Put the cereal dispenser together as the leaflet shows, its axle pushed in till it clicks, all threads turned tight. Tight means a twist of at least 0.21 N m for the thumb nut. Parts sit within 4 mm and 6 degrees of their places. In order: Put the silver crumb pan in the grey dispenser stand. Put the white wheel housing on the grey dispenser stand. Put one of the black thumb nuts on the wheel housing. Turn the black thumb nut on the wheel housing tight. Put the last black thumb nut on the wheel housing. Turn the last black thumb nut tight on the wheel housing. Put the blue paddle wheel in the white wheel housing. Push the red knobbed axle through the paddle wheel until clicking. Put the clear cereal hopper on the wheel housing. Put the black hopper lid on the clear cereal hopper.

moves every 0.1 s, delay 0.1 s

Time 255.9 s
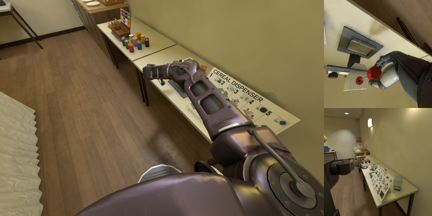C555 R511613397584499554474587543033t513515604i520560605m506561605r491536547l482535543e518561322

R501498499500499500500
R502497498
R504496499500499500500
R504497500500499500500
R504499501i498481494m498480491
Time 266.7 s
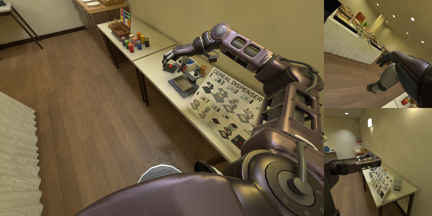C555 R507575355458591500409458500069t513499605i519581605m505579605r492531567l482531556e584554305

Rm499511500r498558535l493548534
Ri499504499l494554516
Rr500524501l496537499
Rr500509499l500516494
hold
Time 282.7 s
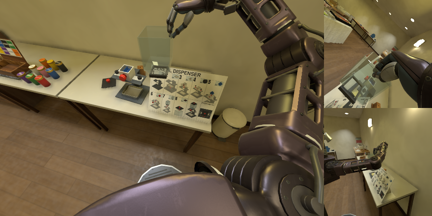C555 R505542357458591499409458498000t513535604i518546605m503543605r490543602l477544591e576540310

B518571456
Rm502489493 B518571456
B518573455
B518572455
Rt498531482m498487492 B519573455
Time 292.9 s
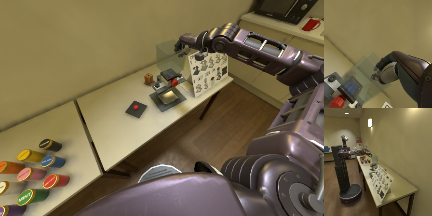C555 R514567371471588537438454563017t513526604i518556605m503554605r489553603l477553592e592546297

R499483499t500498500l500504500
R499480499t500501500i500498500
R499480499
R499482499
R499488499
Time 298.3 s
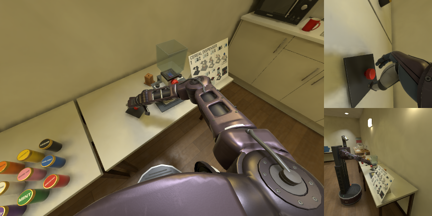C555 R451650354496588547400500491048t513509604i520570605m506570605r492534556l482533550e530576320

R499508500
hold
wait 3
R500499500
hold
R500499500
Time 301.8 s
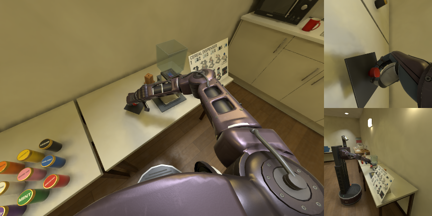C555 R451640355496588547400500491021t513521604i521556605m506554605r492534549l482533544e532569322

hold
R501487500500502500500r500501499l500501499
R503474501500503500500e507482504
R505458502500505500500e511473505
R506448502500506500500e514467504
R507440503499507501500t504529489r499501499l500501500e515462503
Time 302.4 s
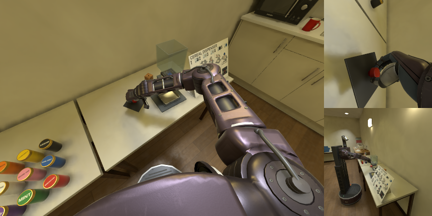C556 R453628355498588547400500497021t513521604i521556605m506554605r492535548l482534543e537559324

R508439503499508501500
R508437503499508500500
R508436504499508500500e509459497
R507438503499508500500e508460495
R507438503500508500500e507462493
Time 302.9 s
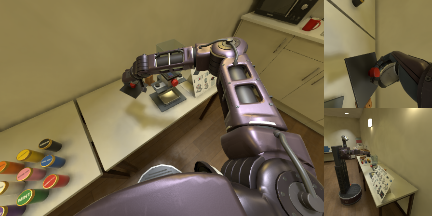C555 R457596358503589545401499510021t513521604i521556605m506554605r491536547l482535543e543539323

R507438503500507500500e506466492
R508437503499507500500e505468491
R508437503499508501500e503468490
R508439504499508501500e501470489
R512440506500509500500
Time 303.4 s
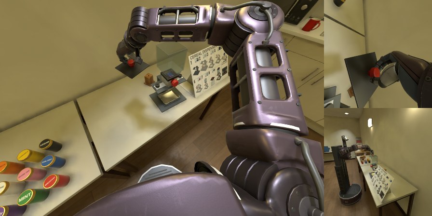C555 R462565360509590543403498524021t513521604i521556605m506554605r491536547l482535543e545523318

R520445509500509500500
R533460516500509500500
R546477522499509501500
R552494525499509501500e530505494
R555503527499509500500e531508494
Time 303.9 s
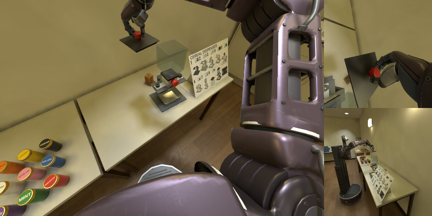C555 R478544368514591540408497539021t513521604i521556605m506554605r491536547l482535543e554518314

R554507526500508500500e530511494
R549509523500507500500e525512495
R540511518500506500500e520512496
R528512513500504500500e514510498
R516514508500503500500t505529489i496483494r500501499l500501499
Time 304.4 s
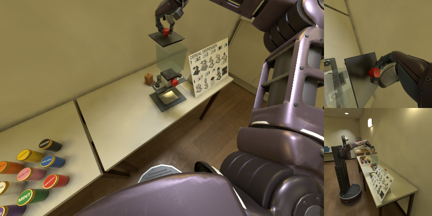C555 R503549380518591537413497550021t513521604i521556605m506554605r491536547l482535543e566524312

R507515503
R502511500
hold
R499499498
hold
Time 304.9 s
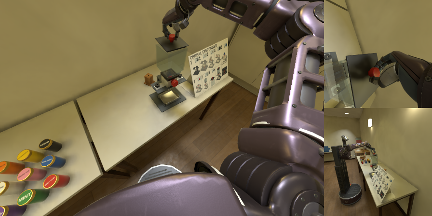C555 R506555382519591537414497552022t515521604i519556605m505553605r491536547l481536542e567526312

Rt501529488
hold
hold
hold
hold
R498500498499497499500
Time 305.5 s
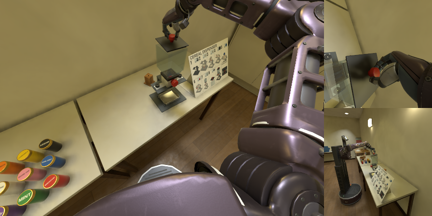C555 R506554382519591537414497552021t515521604i519556605m505553605r491536547l481536542e567526312

R498502498496492497500
R498504499496491496500t500529489m499488495
R499504499497495498500
R499504499499498499500
R500504498
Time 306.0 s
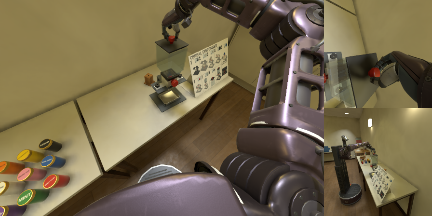C555 R506557382519592534410503543021t513521604i519556605m504553605r491536547l481536542e566527313

R499505498
R499505499
R499504499
hold
hold
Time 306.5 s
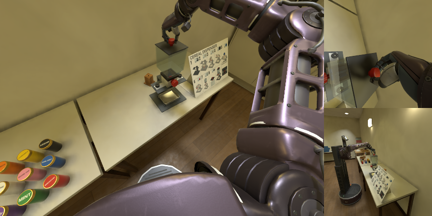C555 R506559382519592534410503543021t513521604i519556605m504553605r491536547l481536542e566528313

hold
R499500499500501500500t501523493i499487496m500491496
Rt500508498i500496499m500497499
R499499498500500500500t500499500i500501500m500501500
R499499498500498499500t500497500i499504500m500503500
R500500499500499500500t500496500i499505500m500505500
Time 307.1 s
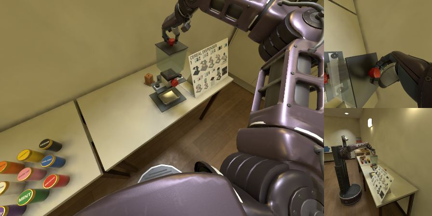C555 R506559382519592534410502543025t513519605i520557606m504554605r491536547l481536542e566528313

R499499499t500489500i500513500m500515500r500499503l500499503
R499493498500501500500t500491500i501509500m501514500l501497503
R498486496t500494500m501509500r500498506l500499503
R499479492t500499500m501502500r500499503l501499504
R502475487t500501500
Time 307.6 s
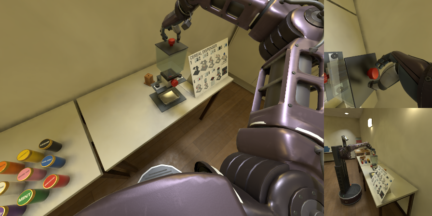C555 R506556381519592534410503543047t513509605i520569606m505569605r491535551l482534545e566527313

R509475477r500500502l501499503e514487487
R516479468l500499502
R520482463l500500502
R522485463r500500502
R522486463
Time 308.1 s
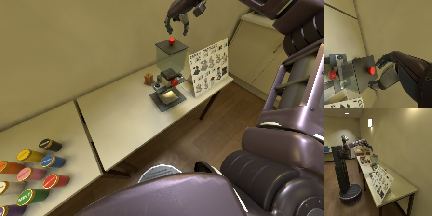C555 R513544368519592534410502543046t513510605i520569606m505568605r491534554l482533549e577523304

R521487464
R517489470e521497479
R513492477e516495482
R507495487e509497489
hold
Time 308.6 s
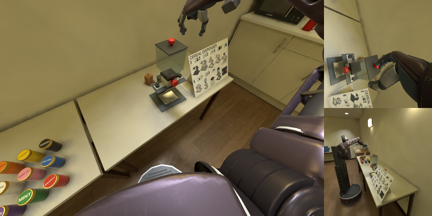C555 R522539354519592534410502543046t513510605i520569606m505568605r491534555l482533550e586522296

R499500499
hold
hold
hold
hold
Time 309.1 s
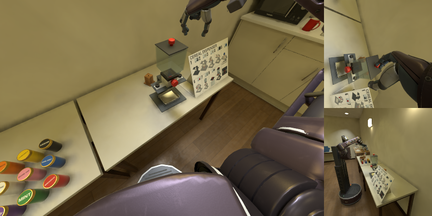C555 R523539353519592534410503543046t513510605i520569606m505568605r491534555l482533550e587522295

hold
hold
hold
hold
hold
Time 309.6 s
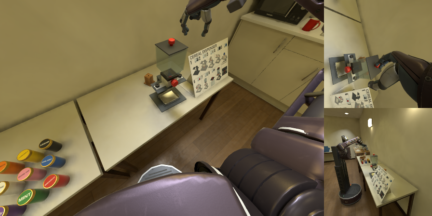C555 R523539353519592534410503543046t513510605i520569606m505568605r491534555l482533550e587522295

done
